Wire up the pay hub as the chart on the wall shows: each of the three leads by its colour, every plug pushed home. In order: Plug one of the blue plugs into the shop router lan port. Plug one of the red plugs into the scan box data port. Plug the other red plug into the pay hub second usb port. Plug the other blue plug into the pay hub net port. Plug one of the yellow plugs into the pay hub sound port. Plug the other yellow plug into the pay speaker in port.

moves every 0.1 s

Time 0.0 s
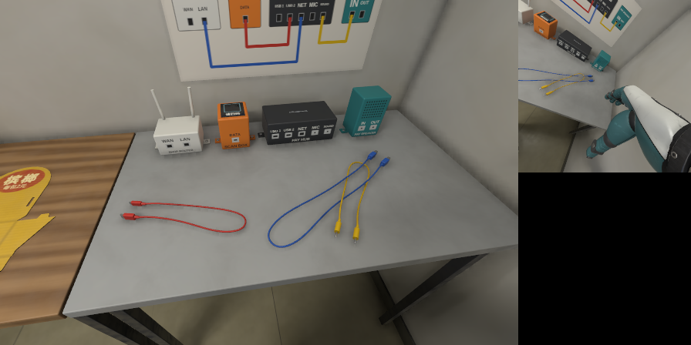C544 R588536287500600500504500600096t515488623i521606624m504606625r487607622l472604602e616535204 E502533

R498497500
Rm500498500
Ri498500500m500481499r500489501l500498501
Ri496500500m500456485r500458494l502476507
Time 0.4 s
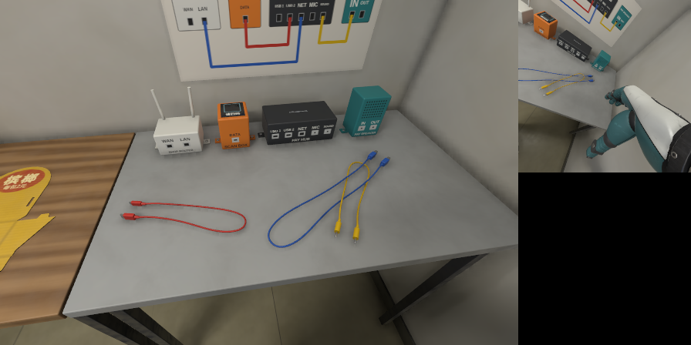C544 R588536287500600500504500600096t515488623i520606624m504595625r487601622l472603603e616536204 E502533

Ri495500500m502444462r502436467l506446496
Ri496500500m502457456r503447447l507438468
Rm502480467r502475452l504460454
hold
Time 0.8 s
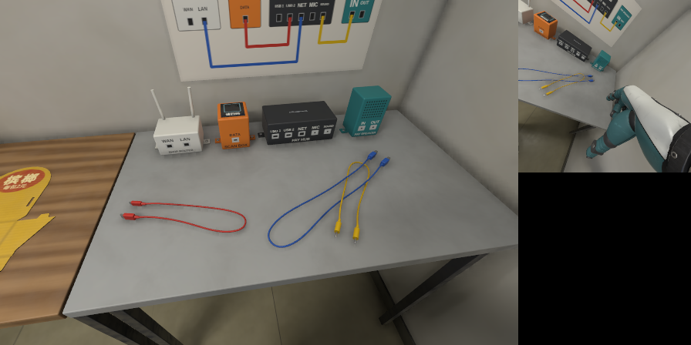C544 R588536287500600500504500600072t515488623i516605624m506544580r490540570l478538570e616536204 E502533

Rm500498493l501500485
Rt500501501i500498501m500500495r500500498l501500494
R498494500t500512501i500483501l501500496
R498488500i500484501
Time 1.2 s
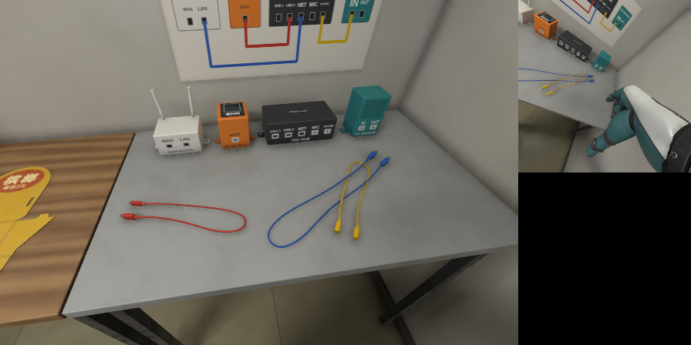C544 R588536287500600500504500600062t515492624i515595626m506543574r490540567l479539560e615534202 E502533

R498484499t500514501i500487500
R497487499i500489500
R498493501t500505498i500487500
R499497502t500509499i500487500
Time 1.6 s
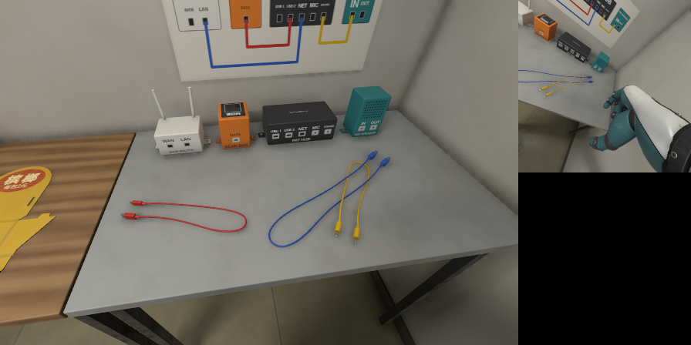C544 R589532287500600500504500600042t515505624i515579625m506543574r490540567l479539560e608520193 E502533

Rt500511500i500488500
Rt500512500i500495500
Rt500511500i500495500
Rt500510500i500496500
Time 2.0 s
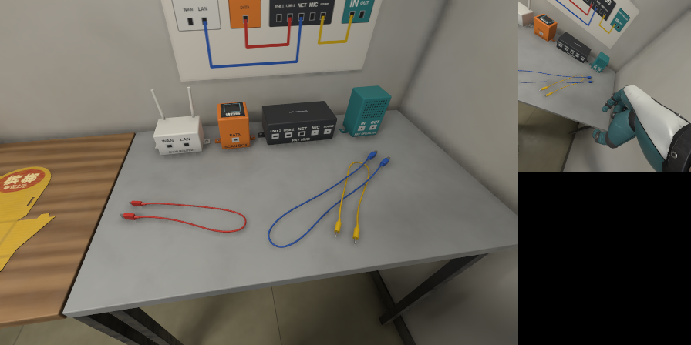C544 R588532287500600500504500600024t515518624i516571625m506543574r490540567l479539560e607519193 E502533

R497496499t500499500i500499500
R496495499t501509498i501487497m500500499r500500498l500500499
Rt500504500i499499500m500500501r500500499l501500500
Rt500504500m500500501
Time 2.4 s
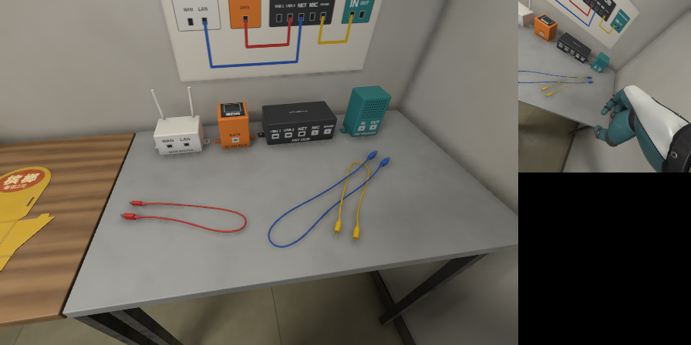C544 R588531287500600500504500600014t516525623i516563624m506543573r490540565l479539559e605517191 E502533

Rt500501500i500501500m500500501
Rt500500501i500502500
hold
R498495500e503502502
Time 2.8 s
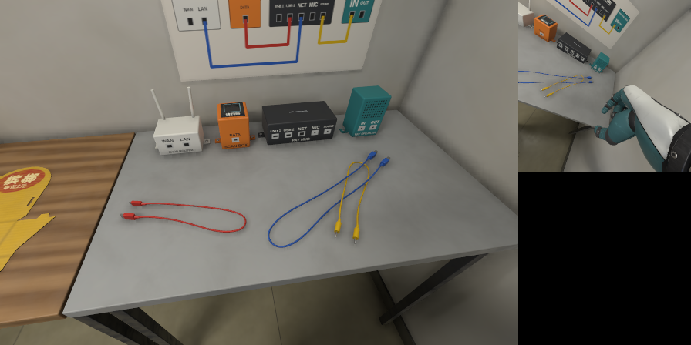C544 R588531287500600500504500600016t515525625i516568625m506543574r490540566l479539559e605517192 E502533

R498490499e503496500
R498484498e502489499
R498479498501500500500e502482498
R498474499e497472495
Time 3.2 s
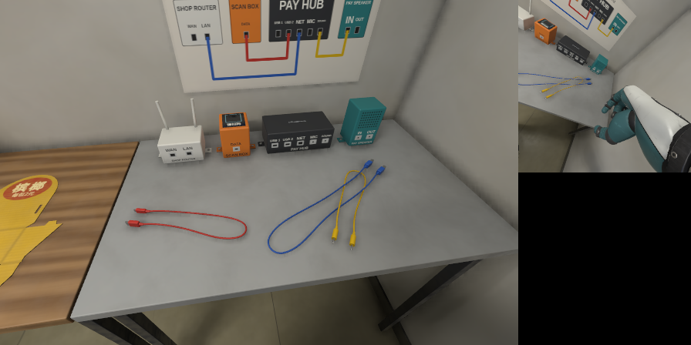C543 R588532290500600501504499600016t515525625i516568625m506543574r490540566l479539559e605517193 E502533

R498470499e491462492
R498472500e494466495
R498476500e501475498
R499478501e503478499
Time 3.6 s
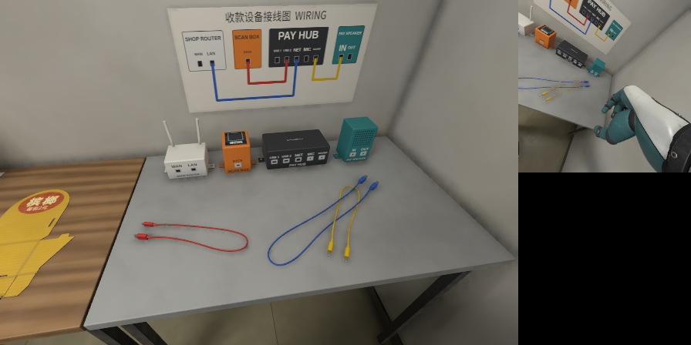C540 R588532295500600501504499600016t515525625i516568625m506543574r490540566l479539560e601513195 E502533

R499477501e501476498
R498478501e501477499
R498477500e500476499
R498477501e501477499
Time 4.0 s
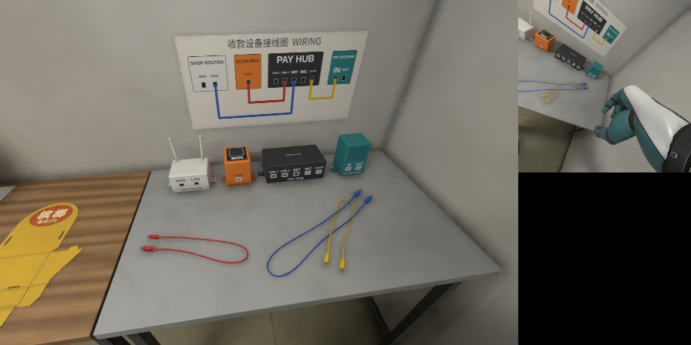C538 R588533299500600501504499600016t515525625i516568625m506543574r490540566l479539560e599511199 E502533

R498477501e501476499
R499479501e503478500
R499480501e503480500
R498480502e503481501
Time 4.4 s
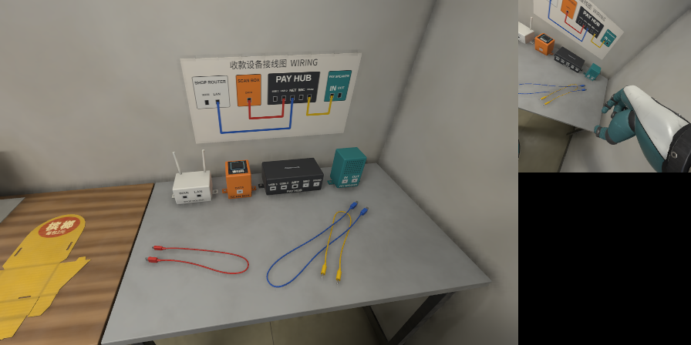C537 R589535303500600501504499600016t515525625i516568625m506543574r490540566l479539560e598510201 E502533

R498478502e501477500
R498478501e501477500
R498479501e502480501
R498480501e503481501
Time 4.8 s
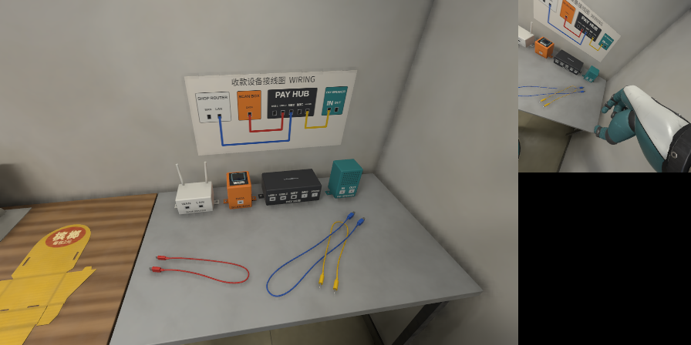C535 R588535306500600501504499600016t515525625i516568625m506543574r490540566l479539560e597508204 E502533

R499480502e503480501
R499480502e503481501
R498482502499500500500e505484502
R498486502e513491503
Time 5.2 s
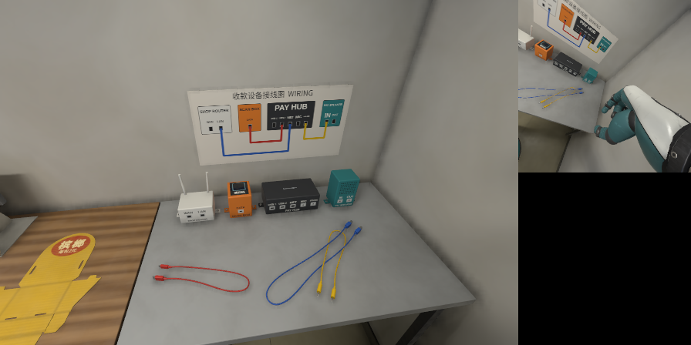C534 R589537308500600500504500600016t515525625i516568625m506543574r490540566l479539560e597508206 E502533

R498492502e512498503
hold
hold
hold
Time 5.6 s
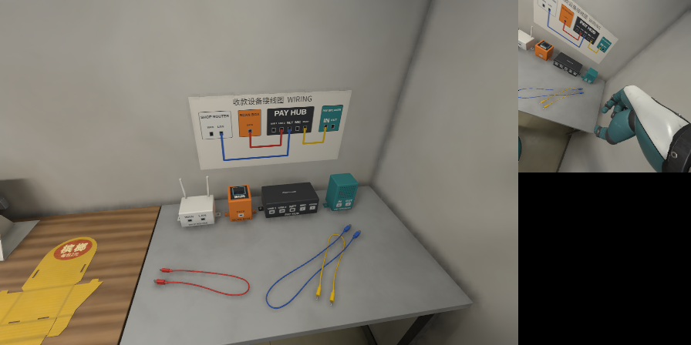C534 R589539309500600500504500600016t515525625i516568625m506543574r490540566l479539560e599509207 E502533

hold
hold
E498501
E482508
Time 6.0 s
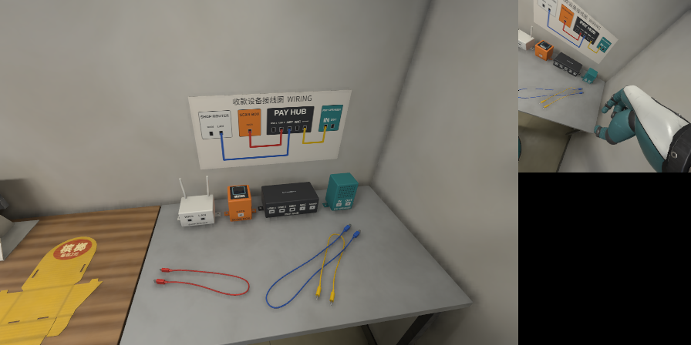C534 R588539309500600500503500600016t515525625i516568625m506543574r490540566l479539560e599508207 E502533

E453520
E419534
E390546
E376552
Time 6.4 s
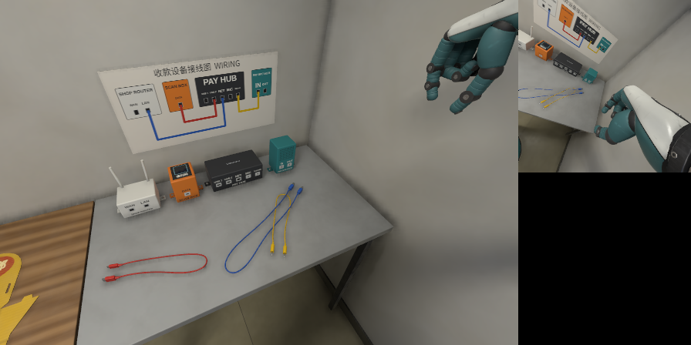C542 R556536337500600500470500595016t515525625i516568625m506543574r490540566l479539560e600505245 E482541

E379551
E399542
E433528
R498498500
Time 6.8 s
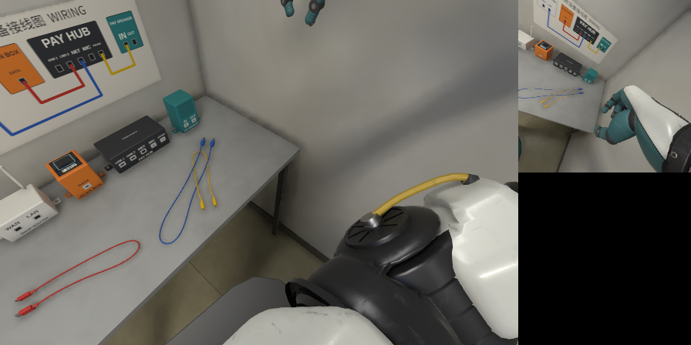C552 R507532355500600500435500576016t515525625i516568625m506543574r490540566l479539560e584502287 E459551

hold
hold
hold
hold
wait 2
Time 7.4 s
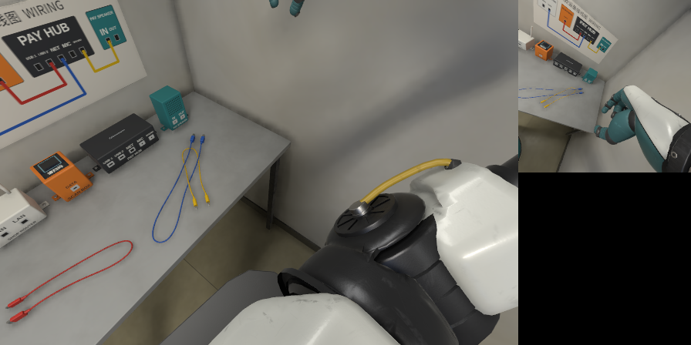C553 R504532356500600500433500574016t515525625i516568625m506543574r490540566l479539560e583502290 E457552

B505501507
B514505522
B525509539
R491500504500500499500 B535512553
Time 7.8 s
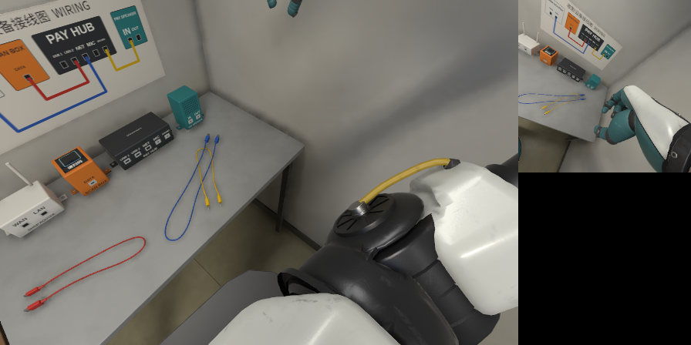C552 R503532357499600500433499574016t515525625i516568625m506543574r490540566l479539560e582501289 E457552

B542515563
B544516567
B542516566
R501495495 B536514558
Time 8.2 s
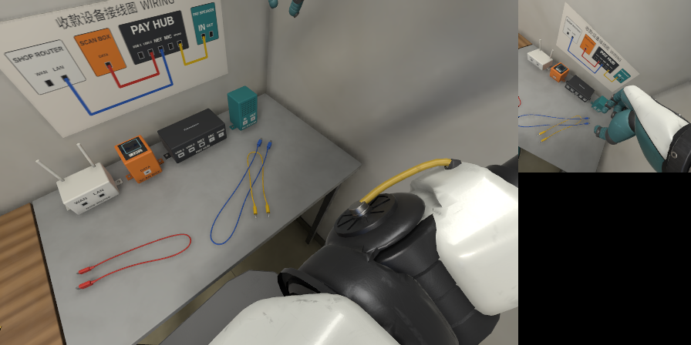C553 R504532355500600500433501574016t515525625i516568625m506543574r490540566l479539560e587501285 E457552

B528510544
B517506527
hold
hold
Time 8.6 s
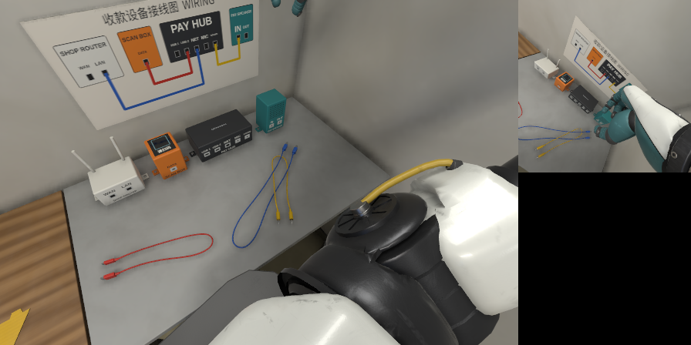C553 R505532355500600500433500574016t515525625i516568625m506543574r490540566l479539560e585503290 E457552

hold
hold
hold
hold
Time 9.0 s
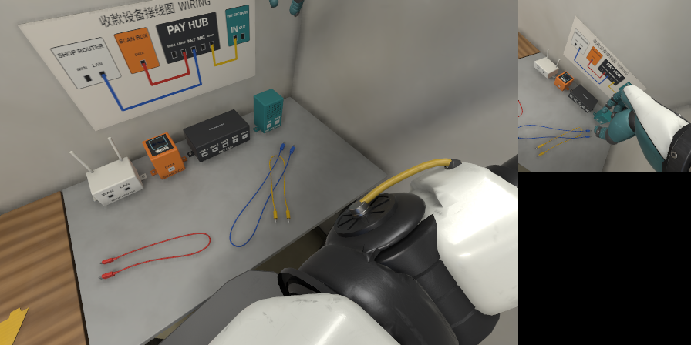C553 R504532356500600500433500574016t515525625i516568625m506543574r490540566l479539560e582502290 E457552

hold
hold
hold
hold
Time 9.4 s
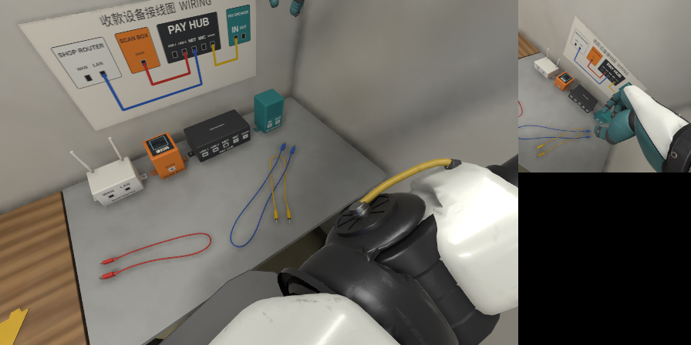C553 R504532356500600500433500574016t515525625i516568625m506543574r490540566l479539560e583502290 E457552

hold
R498499501
R498500504500501500500
R499500507
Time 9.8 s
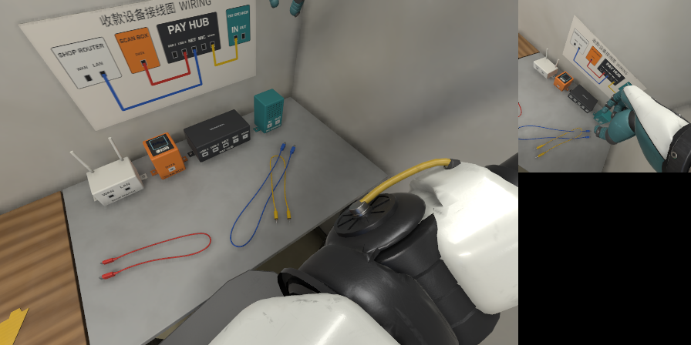C553 R504532357500600500433500575016t515525625i516568625m506543574r490540566l479539560e583502291 E457552

R501501510501502500500
R502502512501503500500
R502503514501503500500
R502503517501504500500
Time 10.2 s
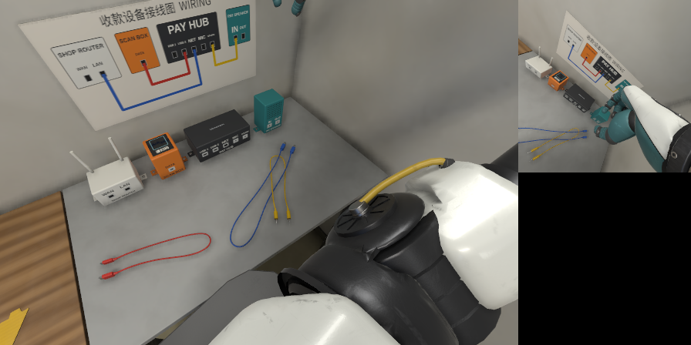C553 R506534362499600501436499577016t515525625i516568625m506543574r490540566l479539560e584507296 E457552

R502505519502505501500
R503506521502506501500
R504508524502506501500
R505509526501507501500
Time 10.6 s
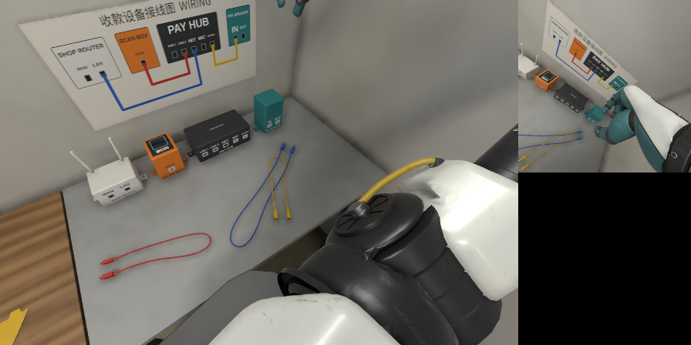C553 R508537372498600503443496582016t515525625i516568625m506543574r490540566l479539560e585515304 E457552

R505512527501509502500
R505514528502510502500
R504517529502511502500
R505519530501512502500
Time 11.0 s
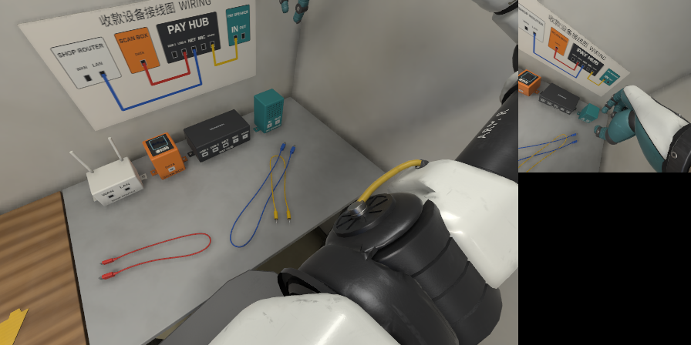C553 R510543382495600505454493588016t515525625i516568625m506543574r490540566l479539560e584529313 E457552

R505522530501513503500
R505524530501514503500
R505528529500516503500
R506531528500517503500e485544518
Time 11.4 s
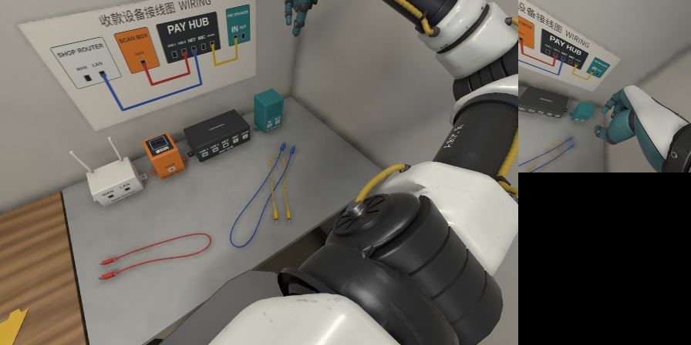C553 R514555396491599507476491597016t515525625i516568625m506543574r490540566l479539560e580545322 E457552

R504534525499518504500e483552517
R504537523499519504500e479551514
R505539522499521504500e478549510
R506542520498523505500e475548507
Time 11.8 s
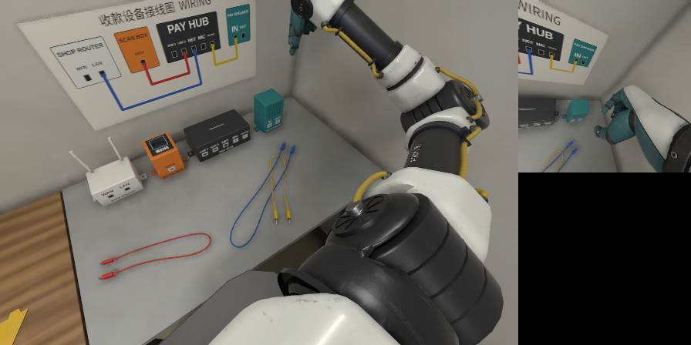C553 R516569405487599508500492600016t515525625i516568625m506543574r490540566l479539560e572565328 E457552

R506544518498524505500
R505546514497525505500
R504549510497526505500
R503551505497527504500
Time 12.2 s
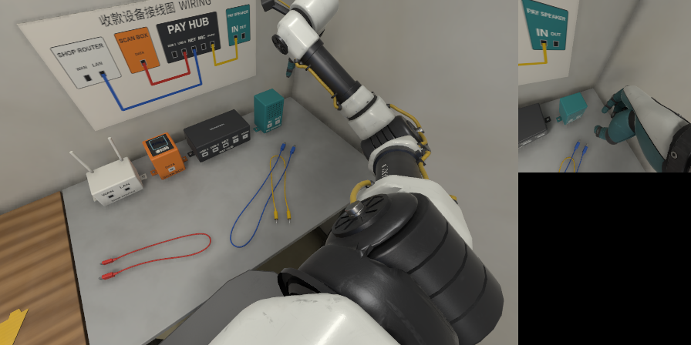C553 R519591412482598509540499592016t515525625i516568625m506543574r490540566l479539560e561585329 E457552

R502552501497528503500
R500552498497529502500
R500550497498531502500
R502548498500534503500
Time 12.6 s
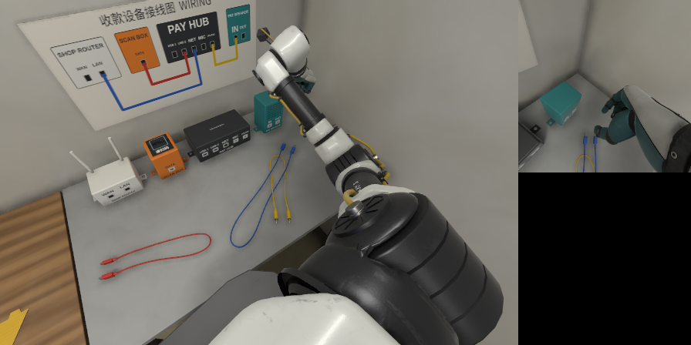C553 R520613412482597514574504567016t515525625i516568625m506543574r490540566l479539560e546601325 E457552

R503545500502536503500
R503540500504535502500
R501535499506533500500
R499531496507530498500
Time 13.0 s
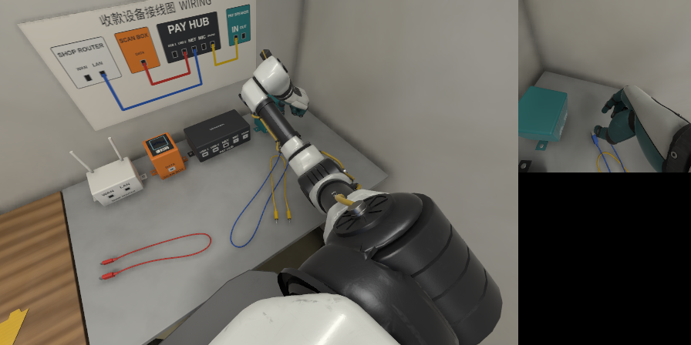C553 R521630413490596527597503525016t515525625i516568625m506543574r490540566l479539560e531609322 E457552

R496527494508526496500
R493525491508523495500
R491521490508520494500
R489517489508518494500
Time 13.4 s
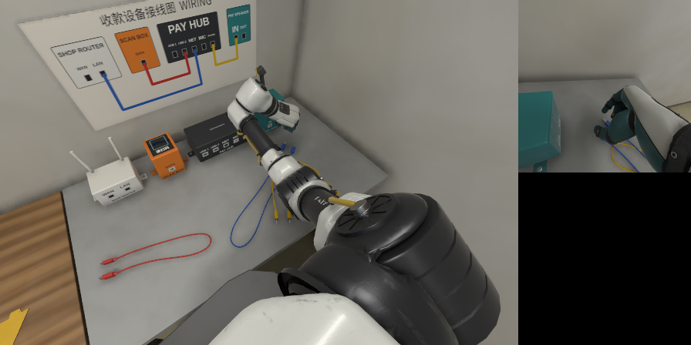C553 R519640410507592538600495493016t515525625i516568625m506543574r490540566l479539560e519612320 E457552

R488514490508515494500
R487512489507512494500
R487509490507509494500
R488506491507507495500
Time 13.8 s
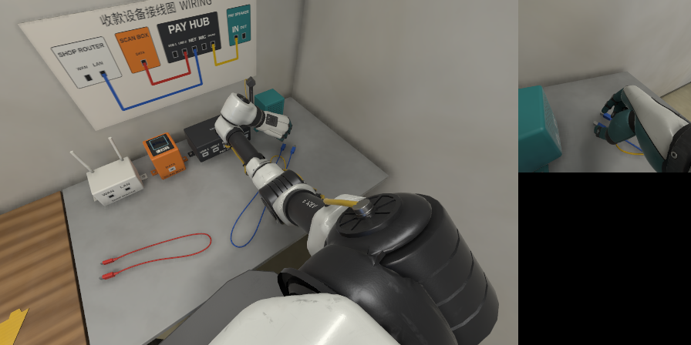C553 R514645407521587545596488476016t515525625i516568625m506543574r490540566l479539560e509613317 E457552

R489505491506506496500
R490503492505504496500
R491501494504503497500
R493501495503502498500
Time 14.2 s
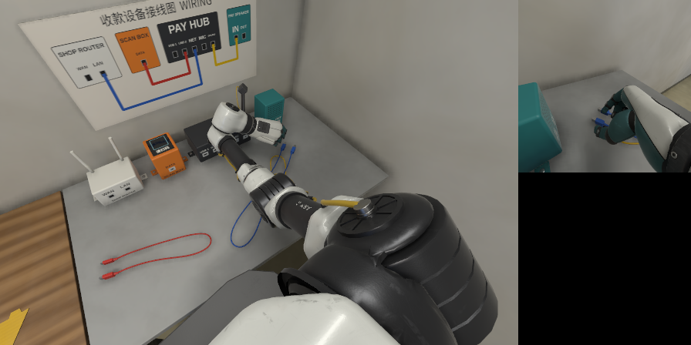C553 R511647405528582549594486469016t515525625i516568625m506543574r490540566l479539560e504613315 E457552

R496499497
R498499497501501499500
hold
R500498499500500500500
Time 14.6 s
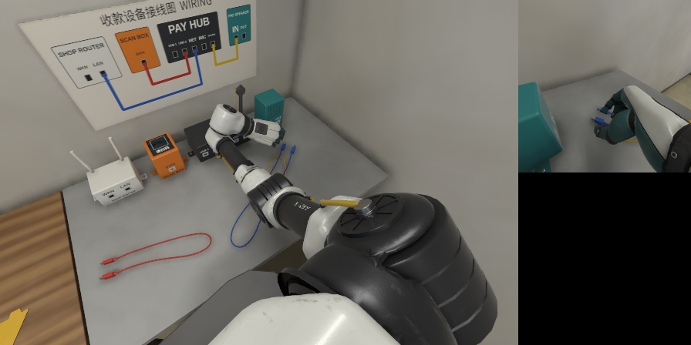C553 R510647404530581550594485468016t515525625i516568625m506543574r490540566l479539560e503613315 E457552

hold
R500498499
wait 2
R501499499
hold
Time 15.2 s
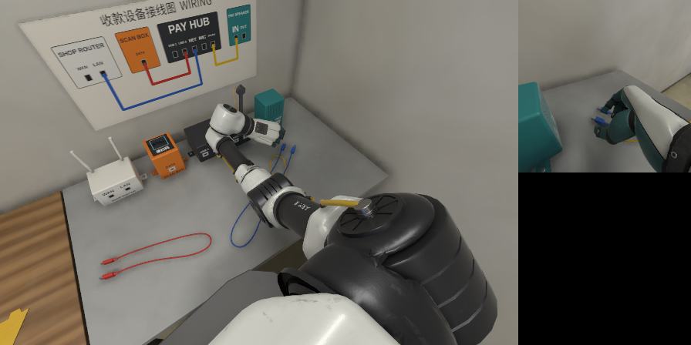C553 R510647404530582549594485469016t515525625i516568625m506543574r490540566l479539560e503613315 E457552

hold
hold
R503502498500501500500
R508507498500503500500
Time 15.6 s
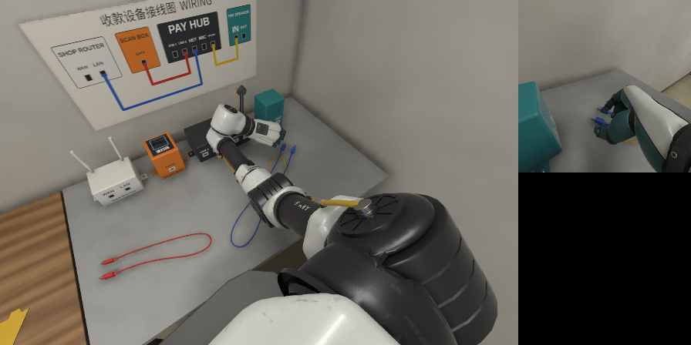C553 R511648404530582549593485468016t515525625i516568625m506543574r490540566l479539560e503613315 E457552

R514515499500505500500
R517519499501505500500
R517520499501505500500
R513517498500504500500
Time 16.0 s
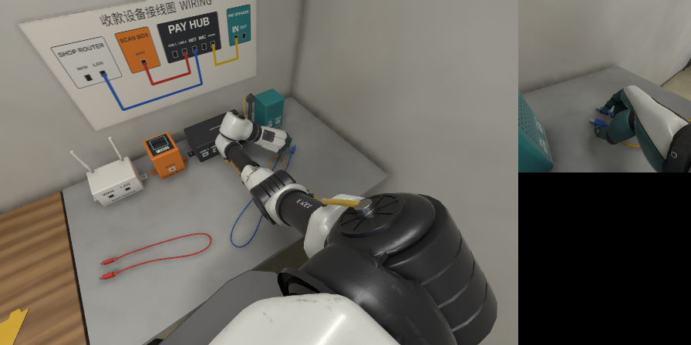C553 R518657404534581547591485461016t515525625i516568625m506543574r490540566l479539560e504612317 E457552

R507512498
R502510498500501500500
R500508499
R499507499
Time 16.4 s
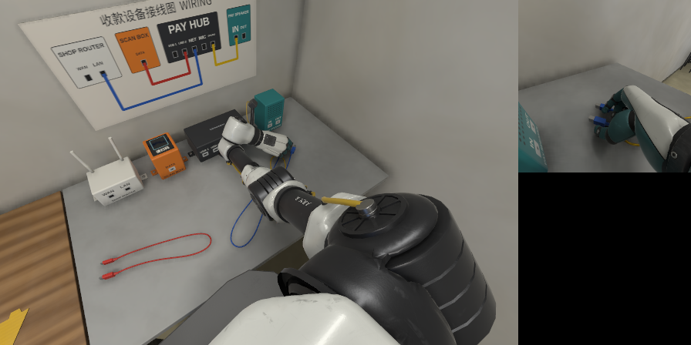C553 R519662404535582546590485460016t515525625i516568625m506543574r490540566l479539560e503611318 E457552

R500505498
R500503498
hold
Rt498499499
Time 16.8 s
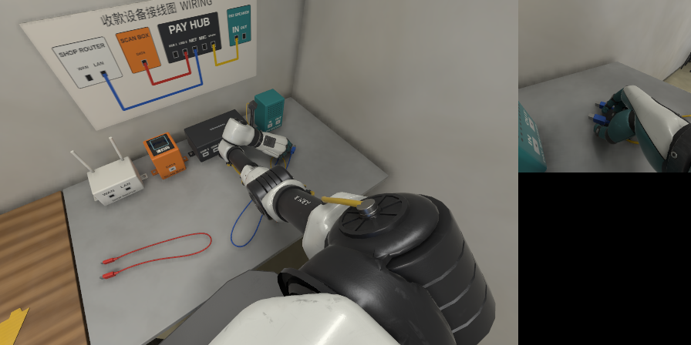C553 R519663405534581547590485460014t517526625i516568625m506543574r490540566l479539560e502610319 E457552

Rt497499499
hold
Rt496498500
hold
R502499498t495498501
R502498498t497502501i499497500
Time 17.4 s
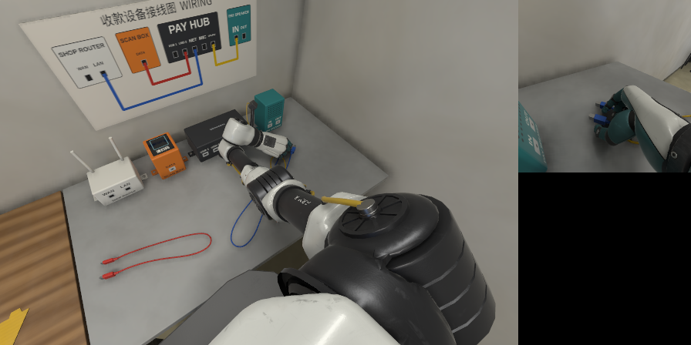C553 R519663405534581547590485460015t516525624i516568625m506543574r490540566l479539560e502610319 E457552

Rt498502501
Rt499504500i500496500
Rt499505500i500496500
Rt499505500i500496500
